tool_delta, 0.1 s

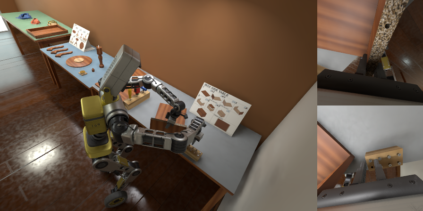R 324 949 702, 0 100 0, 76 0 -65, 23. L 147 884 784, -24 97 5, -22 0 -98, 18. Base. Camera 1780, 6 66 75, 100 -9 0

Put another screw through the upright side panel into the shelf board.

R499499501500500500500 L500499499501500500482 B500500500
